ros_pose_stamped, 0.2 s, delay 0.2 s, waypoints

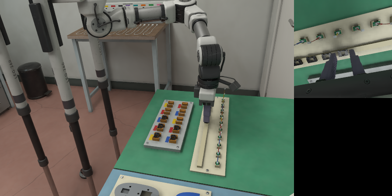R 700 -182 837, 0 0 -100, 0 -100 0, 29. Base. Camera 752 -934 1346, -29 82 -50, 95 29 -8
pose: {position: {x: 0.7004, y: -0.1823, z: 0.8367}, orientation: {x: -1.000, y: 0.001, z: 0.000, w: 0.000}}
gripper: {position: 0.0294}
base: {forward: 0.0000, left: 0.0000, turn_left: 0.000}

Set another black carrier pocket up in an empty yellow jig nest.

pose: {position: {x: 0.7005, y: -0.1822, z: 0.8276}, orientation: {x: -1.000, y: 0.000, z: 0.000, w: 0.000}}
